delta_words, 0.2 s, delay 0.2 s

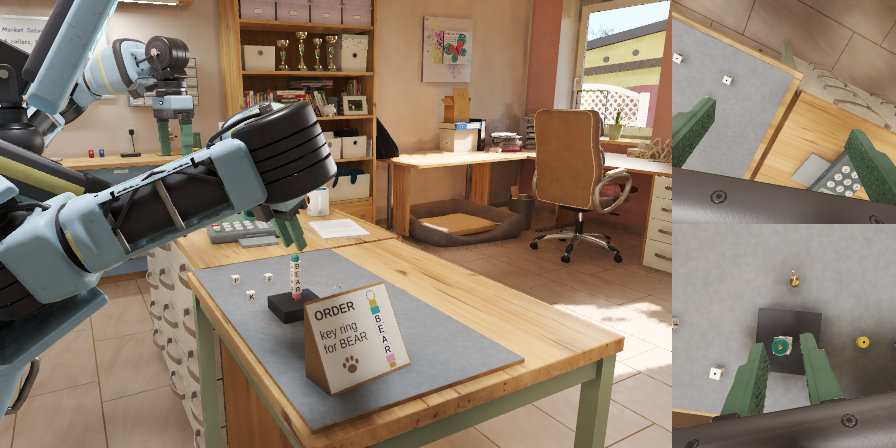R -83 269 929, 30 91 29, 71 -1 -70, 28. L -360 118 1146, 0 100 0, -64 0 77, 110. Base. Camera 425, 0 25 97, 100 1 0

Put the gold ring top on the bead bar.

R right 51 down 22 away 33 tipnear 11 ccw 6 tipleft 10 L right 0 B500500500
